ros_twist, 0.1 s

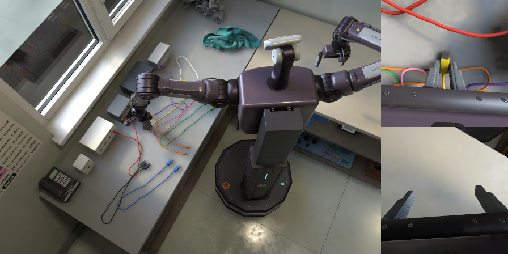R 329 -335 233, 0 0 -100, 0 100 0, 110. L 130 620 17, -1 0 -100, 88 47 0, 17. Base. Camera -613 257 1561, 43 7 -90, -1 -100 -8

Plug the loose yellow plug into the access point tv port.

right_twist: {linear: {x: 0.000, y: 0.000, z: 0.000}, angular: {x: 0.00, y: 0.00, z: 0.00}}
right_gripper: {position: 0.110}
left_twist: {linear: {x: 0.000, y: 0.000, z: 0.000}, angular: {x: 0.00, y: 0.00, z: 0.00}}
left_gripper: {position: 0.000}
cmd_vel: {linear: {x: 0.000, y: 0.000}, angular: {z: 0.00}}
